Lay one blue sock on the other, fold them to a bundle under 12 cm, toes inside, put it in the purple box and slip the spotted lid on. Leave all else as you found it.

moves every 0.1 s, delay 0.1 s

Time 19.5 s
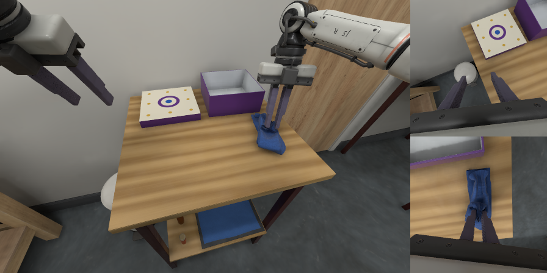C544 R551581346497597474599500488016e587522296 L435550332500591542600500499066e380497253 E500544

R501502513
R501501512501500500517
R502501512
R501500514501499499527
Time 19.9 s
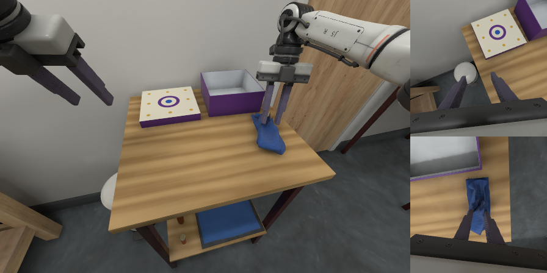C544 R552582351496597474599500488030e581523298 L435550332500591542600500499066e380497253 E500544

R499492520506494499500
R497485528511488499529
R497490534515483500500
R496500534515483500500
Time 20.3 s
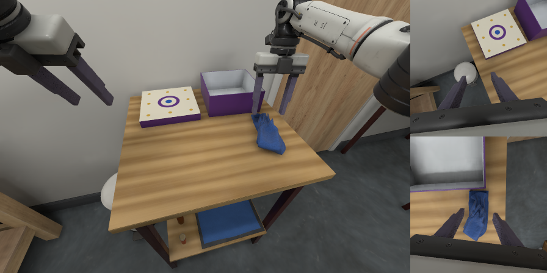C544 R551578361500599485600500500080e572522300 L435550332500591542600500499066e380497253 E500544

R498502522510489500500
R499501508
hold
hold
